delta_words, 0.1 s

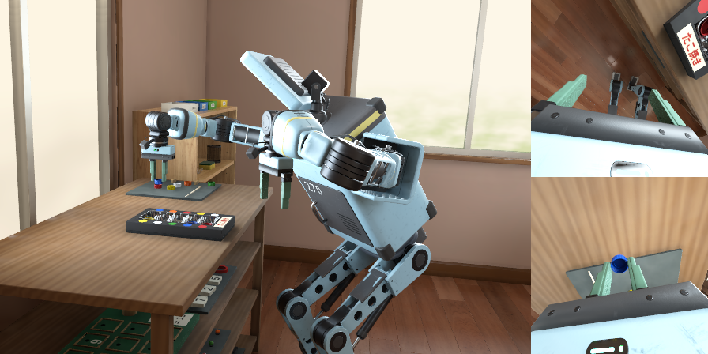R -376 370 1828, 0 100 2, -99 0 16, 29. L 37 321 1359, 0 100 -1, -45 1 89, 110. Base. Camera 453, 1 19 98, 100 -4 0

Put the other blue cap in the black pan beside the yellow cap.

R right 10 down 1 near 62 tipnear 1 close 6 L right 0 B500500500
